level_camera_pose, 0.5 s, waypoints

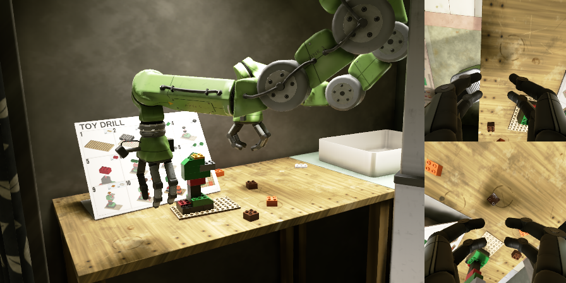R 109 284 1239, 0 100 0, 89 0 -45, 31, tips 18 -23 130, 18 23 130, -18 22 131, -18 -22 131. L -143 306 877, 0 100 0, -52 0 85, 48, tips 18 31 146, 18 -32 147, -18 -32 147, -18 32 146. Base. Camera 427, -1 20 98, 100 4 0
R527571560500600500589500455031t500500500i500500500m500500500r500500500 L464577469500600500448500585048t500500500i500500500m500500500r500500500 B500500500

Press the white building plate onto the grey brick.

R555581590504600502549500413031 Lm500501500
